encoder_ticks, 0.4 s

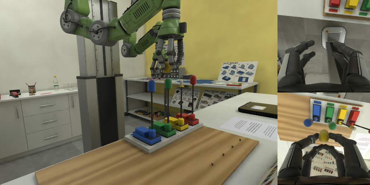R joints -16 -17 73 62 104 165 28, 461 -90 1053, 0 -1 -100, -5 100 -1, 20, tips 18 -18 146, 18 19 146, -18 4 147, -18 -6 147. L joints -8 -61 46 127 59 -146 154, 221 180 993, 0 0 -100, -4 -100 0, 49, tips 18 33 147, 18 -32 147, -18 -32 147, -18 32 147. Torso joints 831. Base. Camera 775 -579 1057, -69 71 -17, 72 69 -3
1864,1852,2882,2757,3231,3927,2362,20,18,-18,146,18,19,146,-18,4,147,-18,-6,147,1960,1355,2571,3494,2715,382,3805,49,18,33,147,18,-32,147,-18,-32,147,-18,32,147,831,0,0,2048

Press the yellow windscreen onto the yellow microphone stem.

1723,1995,2700,2795,3246,3915,2610,6,18,-1,138,18,-6,134,-18,-23,130,-18,22,130,1961,1355,2571,3494,2716,382,3805,50,18,33,147,18,-32,147,-18,-32,147,-18,32,147,831,0,0,2048
